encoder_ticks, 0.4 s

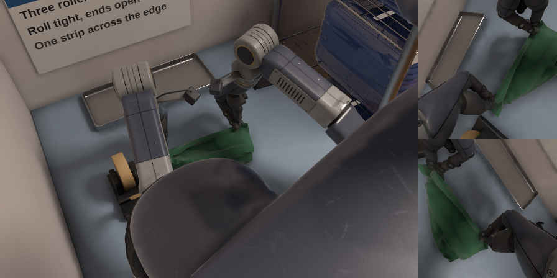R joints -8 33 -15 76 7 -93 4, 505 -60 894, -36 -12 -93, 88 30 -38, 0, tips 14 50 122, 24 46 124, 4 51 127, -10 43 56, -22 42 51. L joints -1 32 -10 77 9 -94 -16, 517 134 894, -34 18 -93, -82 43 38, 0, tips 15 -37 126, 24 -48 125, 7 -49 127, -10 -43 56, -22 -42 51. Torso joints 660. Base. Camera -54 265 1643, 57 -25 -78, -44 -90 -3
1960,2421,1879,2918,2132,986,2094,0,14,50,122,24,46,124,4,51,127,-10,43,56,-22,42,51,2041,2416,1937,2920,2156,977,1865,0,15,-37,126,24,-48,125,7,-49,127,-10,-43,56,-22,-42,51,660,0,0,2048

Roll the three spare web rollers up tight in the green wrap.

1960,2426,1879,2906,2132,995,2093,0,17,66,115,21,38,121,6,40,120,-10,44,55,-22,42,51,2041,2421,1938,2908,2156,985,1863,0,18,-68,114,21,-39,121,4,-36,119,-10,-43,55,-21,-42,51,660,0,0,2048
